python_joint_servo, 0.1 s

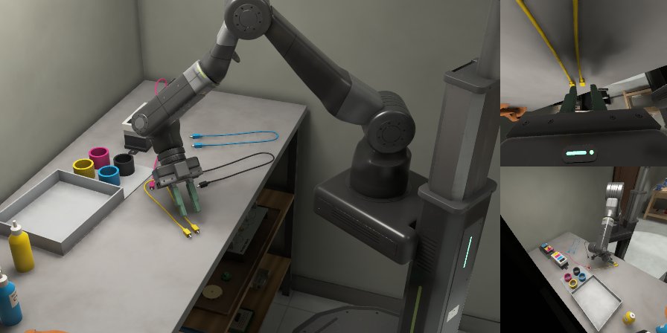R joints -50 57 74 38 76 43, 304 418 882, -66 14 -74, -21 -98 0, 26. Torso joints 496. Base. Camera -735 1158 1810, 63 -57 -53, -67 -75 1
arm.servo_j([-0.871, 0.997, 1.292, 0.666, 1.322, 0.753])
arm.gripper.move(0.026)
torso.move(0.496)
base.move(0.000, 0.000, 0.000)

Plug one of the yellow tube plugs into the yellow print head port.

arm.servo_j([-0.889, 1.020, 1.308, 0.676, 1.289, 0.732])
